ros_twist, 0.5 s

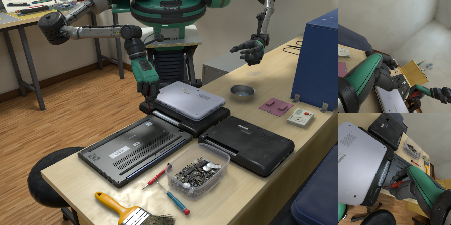R 437 -120 92, -12 -12 -99, 86 49 -16, 9, tips 17 33 124, 24 59 126, 6 56 125, -10 43 56, -22 42 51. L 364 211 207, 37 -93 -2, -93 -36 -3, 42, tips 15 -18 124, 23 -75 126, 6 -75 125, -10 -40 66, -21 -39 60. Base. Camera 1373 -137 584, -85 8 -51, 11 99 -2

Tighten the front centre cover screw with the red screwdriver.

right_twist: {linear: {x: 0.000, y: 0.001, z: 0.010}, angular: {x: 0.00, y: 0.00, z: 0.00}}
right_gripper: {position: 0.001}
right_thumb: {thumb_x: -0.001, thumb_y: -0.002, thumb_z: 0.000}
right_index: {index_x: 0.000, index_y: 0.000, index_z: 0.000}
right_middle: {middle_x: 0.000, middle_y: 0.000, middle_z: 0.000}
right_ring: {ring_x: 0.000, ring_y: 0.000, ring_z: 0.000}
right_little: {little_x: 0.000, little_y: 0.000, little_z: 0.000}
left_twist: {linear: {x: 0.000, y: 0.000, z: 0.000}, angular: {x: 0.00, y: 0.00, z: 0.00}}
left_gripper: {position: 0.042}
left_thumb: {thumb_x: 0.000, thumb_y: 0.000, thumb_z: 0.000}
left_index: {index_x: 0.000, index_y: 0.000, index_z: 0.000}
left_middle: {middle_x: 0.000, middle_y: 0.000, middle_z: 0.000}
left_ring: {ring_x: 0.000, ring_y: 0.000, ring_z: 0.000}
left_little: {little_x: 0.000, little_y: 0.000, little_z: 0.000}
cmd_vel: {linear: {x: 0.000, y: 0.000}, angular: {z: 0.000}}
